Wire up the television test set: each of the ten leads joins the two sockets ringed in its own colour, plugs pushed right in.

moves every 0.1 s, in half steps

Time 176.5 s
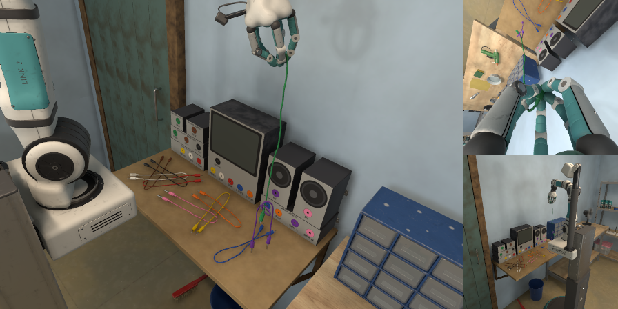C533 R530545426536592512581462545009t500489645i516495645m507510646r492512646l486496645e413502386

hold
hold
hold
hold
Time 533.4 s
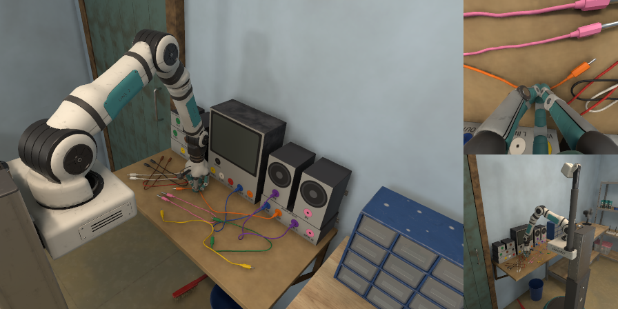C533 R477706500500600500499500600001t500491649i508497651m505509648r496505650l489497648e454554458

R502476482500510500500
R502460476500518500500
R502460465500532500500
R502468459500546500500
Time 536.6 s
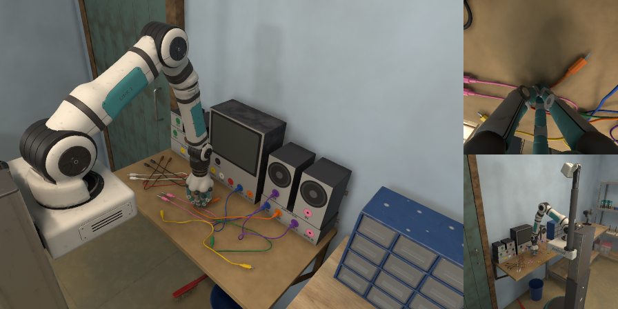C533 R483706477501600500543500410001t500491649i508497651m506508648r496505650l489498647e461547449

hold
hold
hold
hold
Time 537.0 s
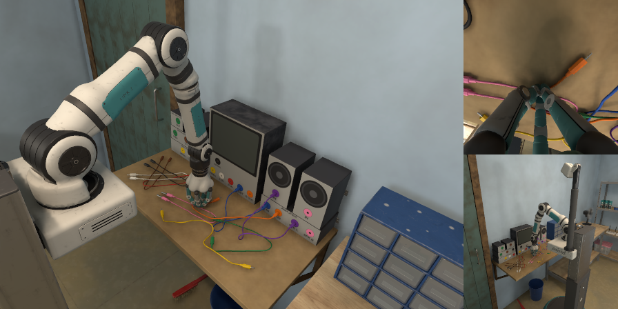C533 R483706477501600500543499410001t500491649i508497651m506508648r496505650l489498647e461547449

Rt500514491i477507487m489485488r512484488l517504489
Rt500499496i495502495m499498495r501499496l503499495
Rt500483498i515495496m510513498r489516498l486494498
Rt500479499i523493498m513518500r486521499l481493500
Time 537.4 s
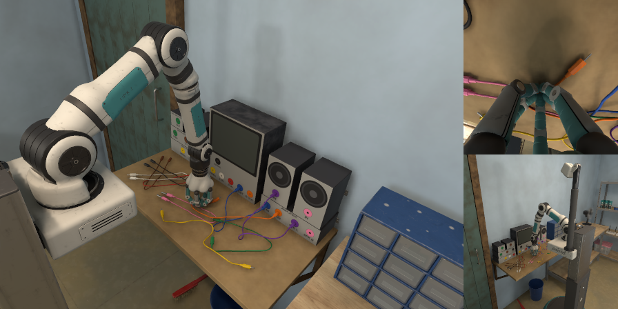C533 R483706477501600500543499410014t500482646i512495648m509512645r492510648l483496645e461547449

Rt500478499i527493495m515520501r483525498l480492500
Rt500488500i522495496m509512501r491513499l483493501
Rt500496500i508498498m503505500r496505499l491497500
Ri500500501m500500501l498499501
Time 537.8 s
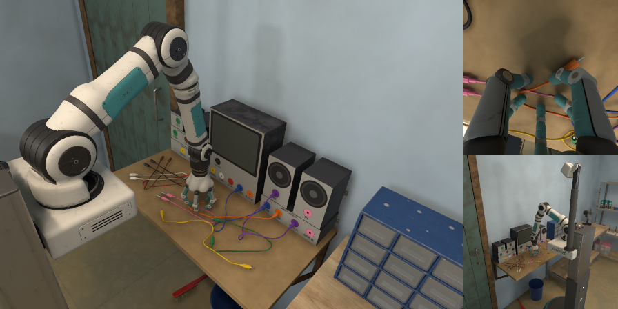C533 R483706477501600500543499410051t500466647i534489645m520527646r480527647l466489646e461547449

Rt500501500
R500496497l502501501
Rl503501500
R500496497
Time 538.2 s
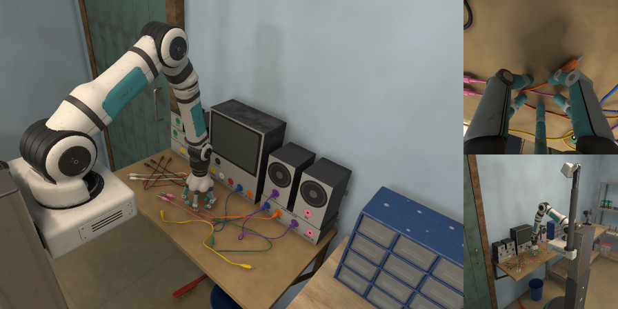C533 R483705477501600500543499410050t500467646i532490646m519526647r480527647l468490647e461547449

R500496497
R500494497
R500490497
R500484497
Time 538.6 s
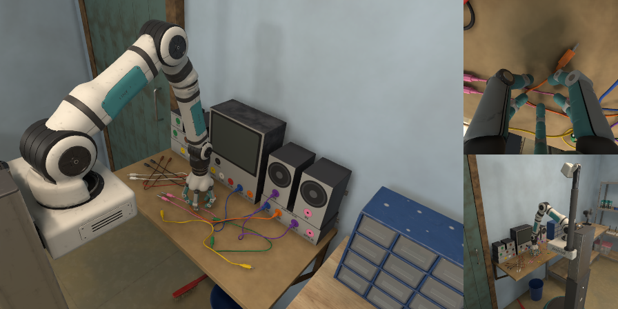C533 R483704477501600500543500410050t500467646i531490646m519526647r480527647l469490646e461546449

R500474497
R500460497
R500448497
R500444497
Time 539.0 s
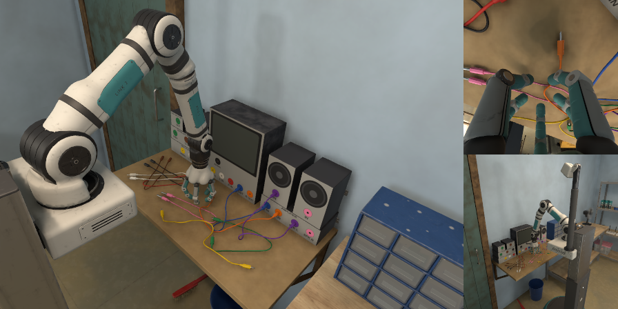C533 R483695477501600500543500410050t500467646i531490646m519526647r480527647l469490646e458540445

R499456499
R499478499
hold
hold
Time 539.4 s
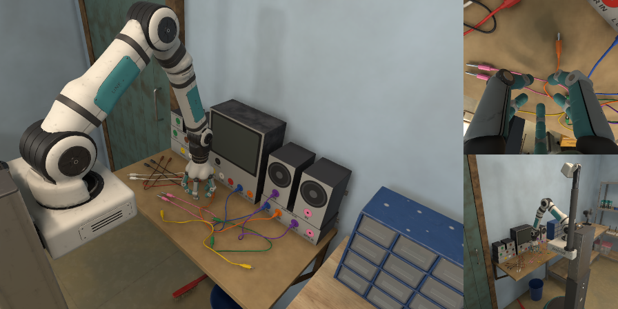C533 R482691477501600500543500410050t500467646i531490646m519526647r480527647l469490646e456535443

hold
hold
R501498496503496500500t500503500i497501500m497496500r502497500l503501500
R503498497506490497500t500507500i494502500m495494500r504494500l506502500
R506500494510480490500t500509500i491503500m494491500r506492500l509503500
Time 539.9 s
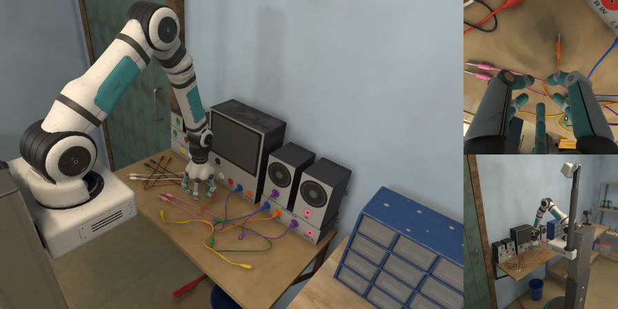C533 R483691477501600502547501412044t500470646i529491646m517524647r482525647l471491647e456535442

R509500492516468485500t500511500i489503500m493491499r507491500l511503500
R513500490519458479500t500511500i489504500m496495499r507491500l511504500
R517502489520454475500t500505500i495502500m496495500r504495500l505502500
R517502489522456474500t500504500i495502500m498496500r503496500l505502500
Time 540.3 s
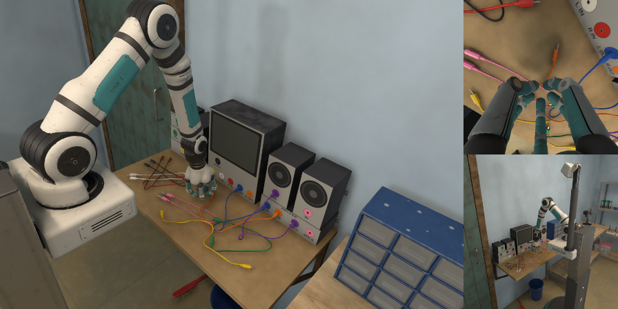C533 R486691476514598517571502429022t500482647i518494647m511516647r489515647l482494647e457533440

R517502489523458478500t500503499i495502498m497495498r503495498l505502498
R520504489527464485500t500501500i498500500m499498500r501498500l502500500
R521506491534470492500t500502499i496501498m497497498r503496498l504501498
R521510491538472499500t500500501i500500501m500500501r500501501l500500501
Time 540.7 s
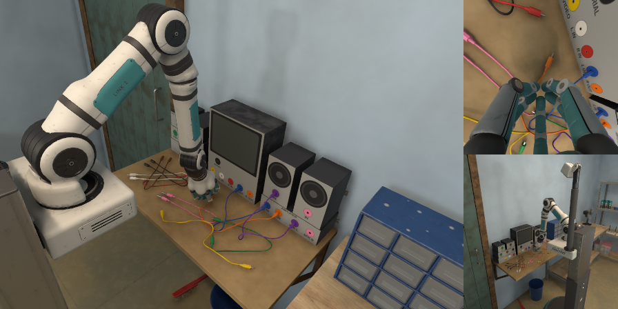C533 R490692476517589541588505453015t500484646i515495646m509512646r491512646l486495646e465536436

R521512493540476504500r500501500
R518516496534480506500m501501501
R516520499528484506500r499501500
R511516500520490506500
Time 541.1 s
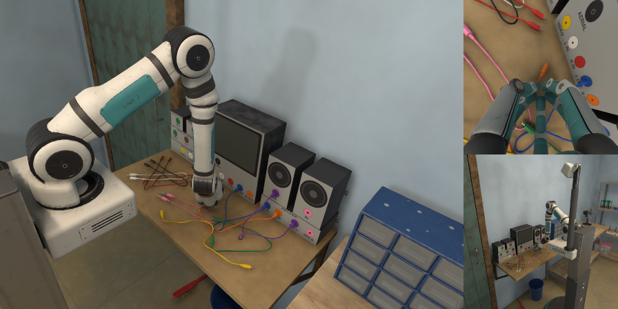C533 R494696476506576565594518470015t500484647i515495647m509512647r491513646l485495647e480547428

R506508500510494504500
R501502499
R499500499501500499500
hold
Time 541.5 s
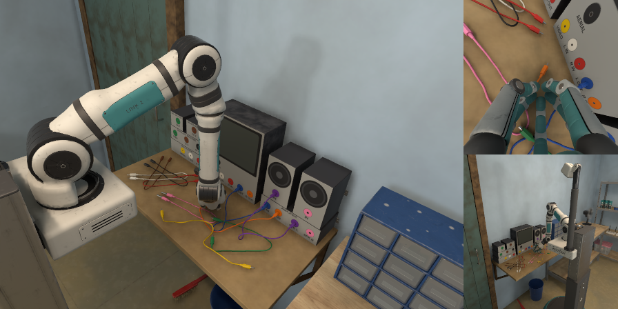C533 R495697476503573568594521473016t500484647i515495647m509512647r491513647l485495647e483550427

hold
hold
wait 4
R498500510
R500500523500502500500
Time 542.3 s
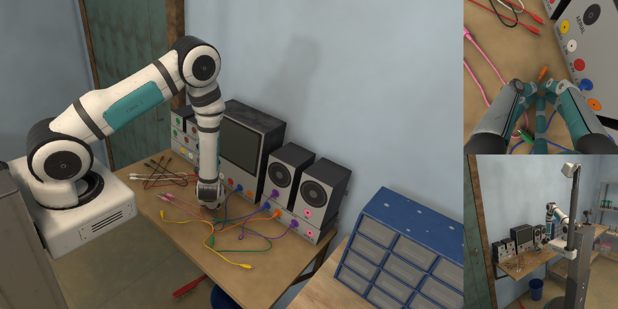C533 R495697478503573568594521473016t500484647i515495647m509512647r491513647l485495647e482550428

R499502528
R499502528
R499504528500502500500
R501504530
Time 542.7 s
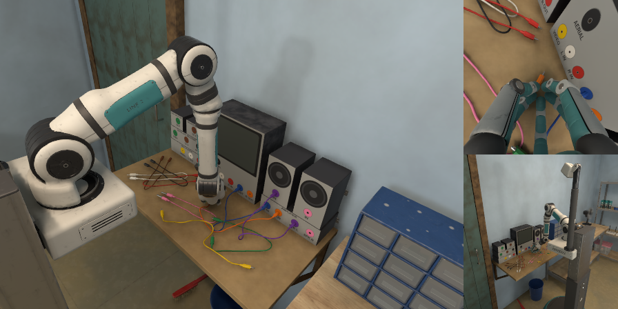C533 R495698485504573568593521472016t500484647i515495647m509512647r491513647l485495647e480551432

R499506531
R499506528500502500500
R501508524
R500510520
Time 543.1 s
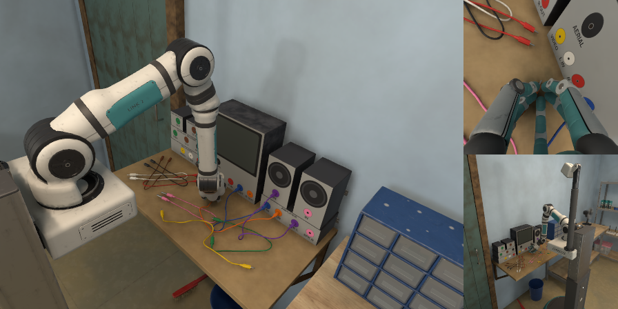C533 R495700491504573568593521471016t500484647i515495647m509512647r491513647l485495647e478554437

R500512511
R500512506501502499500
R500514500
R500516497500500500500
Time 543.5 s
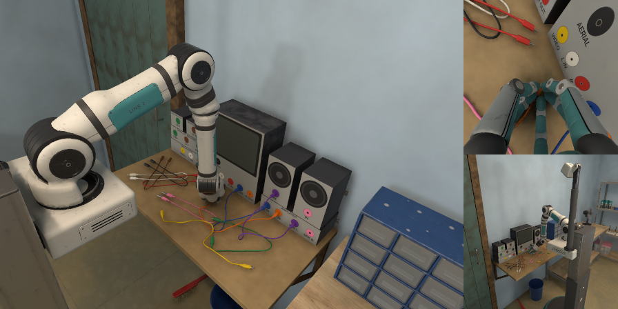C533 R495703493505573568593521470015t500484647i515495647m509512647r492513646l486494647e478557439

R500514497
R499514499l498502500
R499514499r497499501
R499512499l496504501
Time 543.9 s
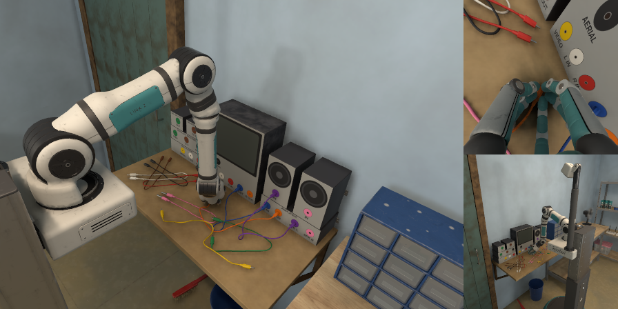C533 R495706493505573568593521470015t500484647i515495647m509512647r495514645l489492645e479559440

Rr494499502
R499506499l494505502
Rr493499502
Rr492499502l493506502
Rr491498502l493506502
R499508499l492507502
R499510499r490498503
Rr489498503l492508503
R499510499r488498503l491509503
Rr487499503
Rr486499503l490510503
Rl490510504
Rr485498504l489511504
Rr484498504
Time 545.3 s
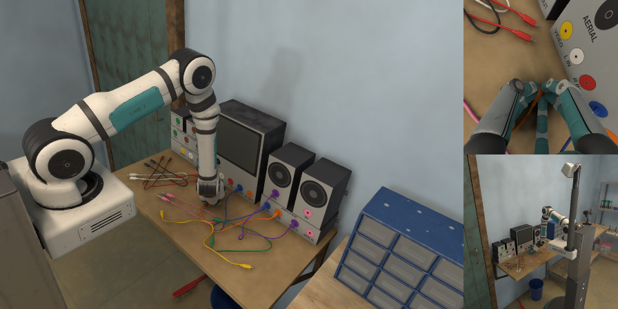C533 R495706493505573568593521470015t500484647i515495647m510512647r495513646l488491646e479560440

R497504497r483498503l488512503
R497498497t500501499r482498503
R497490497r483497502l488514502
R497480494l490514502
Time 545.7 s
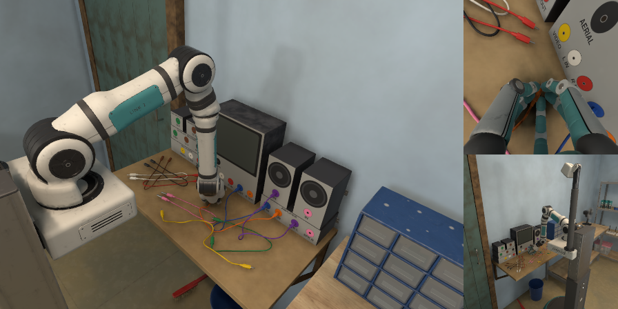C533 R495704493505573568593521470018t500485647i515495647m509513647r488515648l482493648e479558439

R497466486500506500500r488495500l494514500
R500454477500512500500r493493498l499512498
R512452463500524500500r497489496l504511496
R526460452501534499500r500486495l507511495
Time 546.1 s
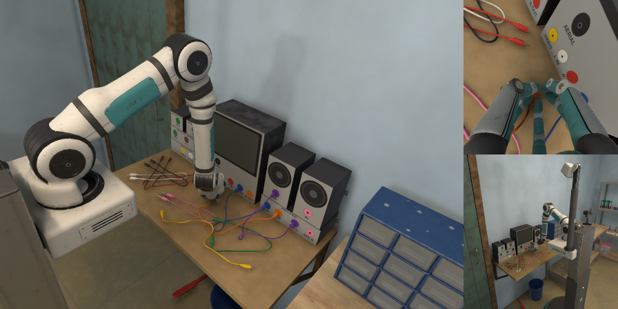C533 R497696489512573567590521461024t500485646i515495647m509513647r479519651l473498651e476549436

R541476447503540500500r502485495l510509495
R550492451503542500500r504484494l511511494
R557502459501542499500r505483493l513510493
R561506466501542499500r506483492l514510492
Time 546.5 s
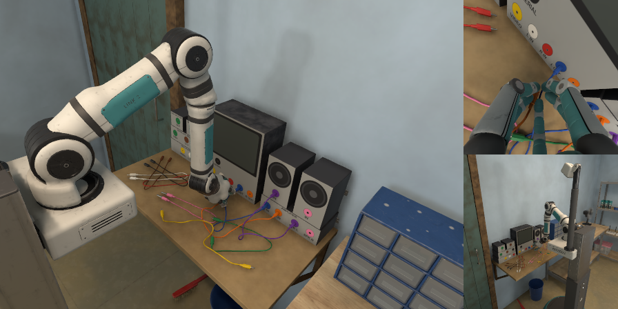C533 R508693478533572561573522436021t500485646i515495647m509513647r483517650l477496650e477547432

R567508486501538499500r507483492l514509492
R569510506500532497500r506484492l514510492
R558510520499522499500r505484492l513511492
R541506525500512500500
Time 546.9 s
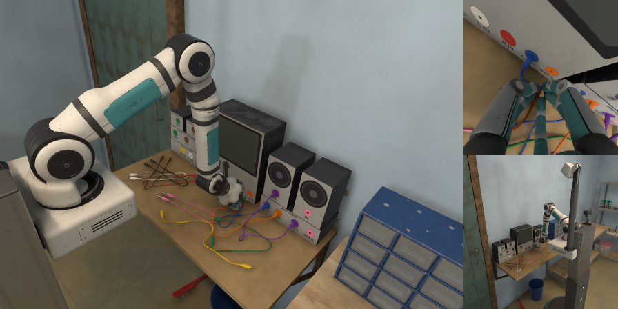C533 R523696478547571552556522420016t500485646i515495647m509513647r491514647l484494647e478551434

R524502519r502485493l510512493
R513500507r501485493
R504498501500502500500r500485493l509513493
Rr499484493
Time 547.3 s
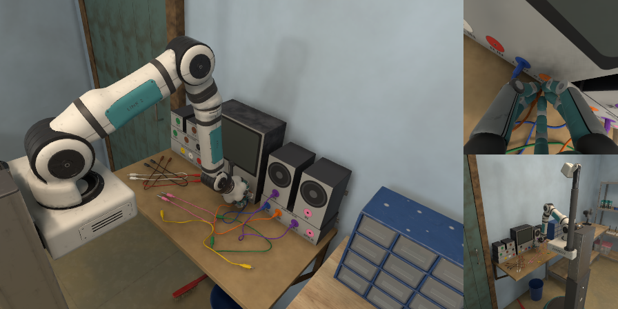C533 R526696481548572551554522419015t500485646i515495647m509513647r493514646l486493646e478552435

Rl508514493
Rr498484493
hold
Rr497484493l508515493
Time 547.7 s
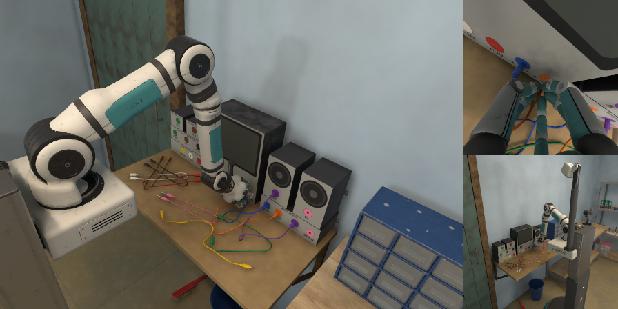C533 R526696481548572551554522419015t500485646i515495647m509513647r493514646l486493646e478552435

Rl507515493
hold
Rr496483493l507516493
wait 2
R503500500500502497500r495483493
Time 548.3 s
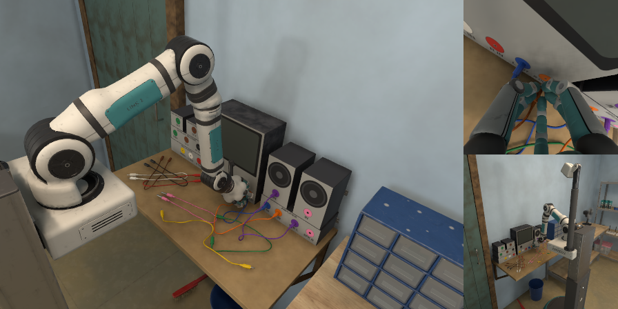C533 R526696481548572551554522419015t500485646i515495647m509513647r493514646l486494646e478552435

R507500504500506497500r495482493l507517493
R507498507l506517493
R506498506r495482493
R506498503l507518493
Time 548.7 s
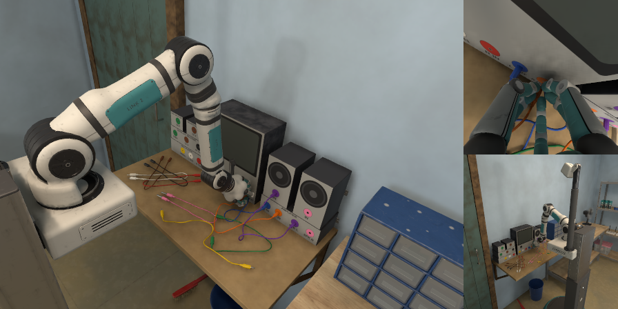C533 R528696483550571550552521417016t500485646i515495647m509513647r491514647l485493647e478553437

R504498501
R504498501
R504498501r496481492l508518492
R504498501501500499500l509518492
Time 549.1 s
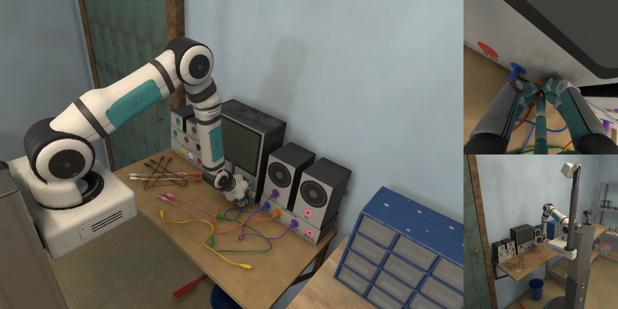C533 R529696483550571549552521417016t500485646i515495647m509513647r490514647l484494647e478553437

hold
Rr497480492
Rl510518491
hold
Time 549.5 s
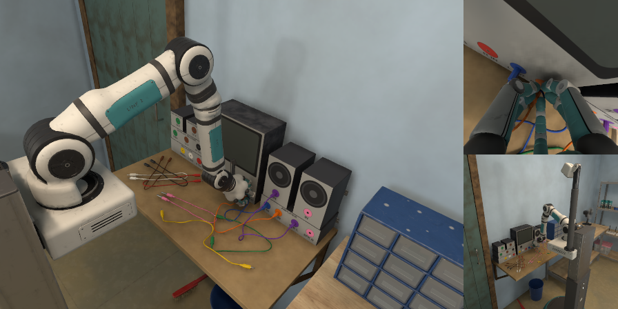C533 R529696483550571550552521417017t500485646i515495647m509513647r490514647l483494647e478553437

Rr498479491l511519490
hold
Rl512519490
R501498501r499478491
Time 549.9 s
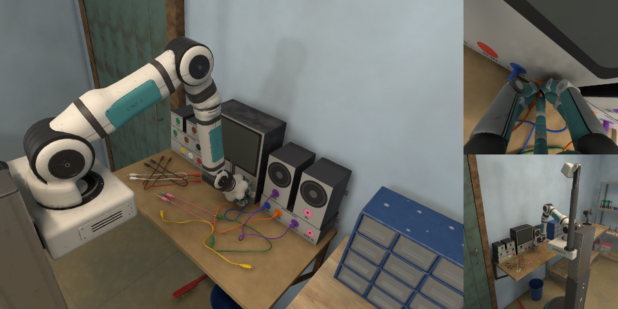C533 R529696483550571550552521417017t500485646i515495647m509513647r490515647l483495647e478553437

R497498497r499478490
R496498493l513519490
R493498490r499478489l513519489
R492498489
